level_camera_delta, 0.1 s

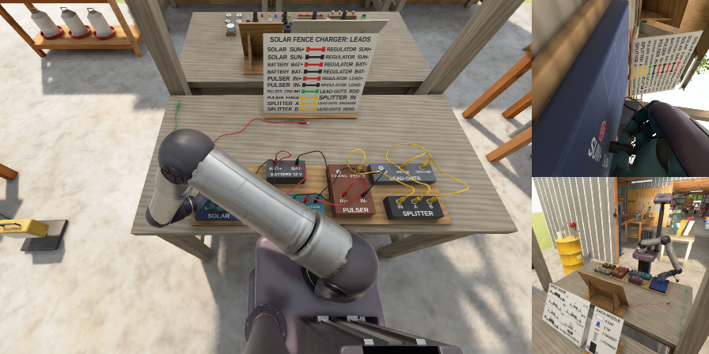R -126 743 293, 81 57 -14, 24 -10 97, 0, tips 14 36 106, 18 55 109, 6 45 62, -10 43 56, -22 42 50. Base. Head 0 62. Camera 1642, 0 88 47, 100 0 0

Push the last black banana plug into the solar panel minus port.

R498504497499499501500t506516490i504482486m500499503r500500501l501500502 B500500500
